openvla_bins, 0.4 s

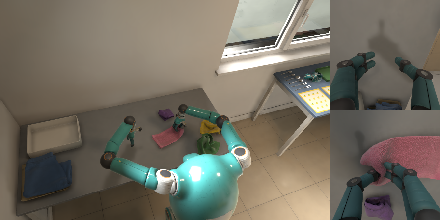R 99 151 1870, -14 68 72, -81 33 -48, 1, tips 0 -14 145, 12 5 147, -12 3 146. L -245 225 1655, -8 65 75, 33 73 -59, 44, tips 0 31 146, 12 -30 146, -12 -30 147. Base. Camera 1567, 7 -65 -76

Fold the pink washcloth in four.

118 126 114 138 139 120 0 128 128 128 128 128 128 128 128 128 128 128 128 128 128 128 89 128 128 128 128 128 128 128 128 128 128 128 128
